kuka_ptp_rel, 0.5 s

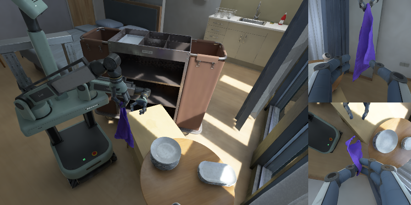R joints -36 120 269 0 -114 2, 550 199 1036, 9 6 -99, 82 57 10, 0, tips 0 -6 143, 12 8 144, -12 7 143. L joints 54 78 62 88 -109 -12, 467 352 839, 57 -82 4, -82 -57 0, 44, tips 0 31 146, 12 -30 147, -12 -30 147. Torso joints 422. Camera 1126 -104 1594, -56 52 -64, 65 76 6

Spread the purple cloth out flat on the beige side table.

; hold
